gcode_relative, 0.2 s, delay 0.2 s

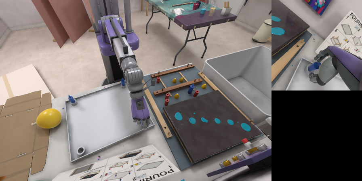R 837 -26 61, 1 0 -100, 100 -9 1, 46, tips 15 17 122, 24 78 123, 7 78 123, -9 32 78, -18 32 70. Base. Camera 1109 -143 639, -62 19 -76, 33 94 -3

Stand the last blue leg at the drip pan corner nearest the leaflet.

G91 G1 X-0.2 Y1.9 Z8.9 A0.0 B0.0 C0.0 S46.2
